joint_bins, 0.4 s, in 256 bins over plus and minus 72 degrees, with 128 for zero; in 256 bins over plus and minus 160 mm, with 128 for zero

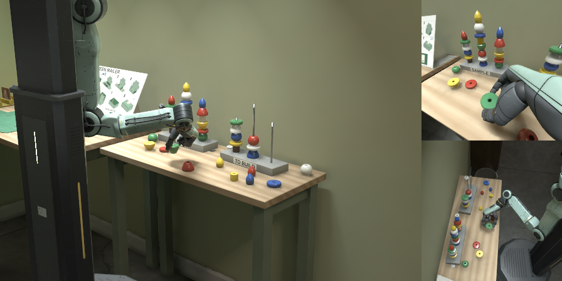R joints 52 -9 109 51 -97 -32, 397 -98 74, 0 60 -80, 100 1 0, 27, tips 19 24 148, 20 87 150, 8 53 84, -13 49 75. Torso joints 677. Camera -1238 -1545 738, 76 59 -28, 61 -79 0

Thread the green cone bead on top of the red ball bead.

137 133 139 126 131 152 27 128 128 128 128 128 128 128 128 125 128 128 126 128
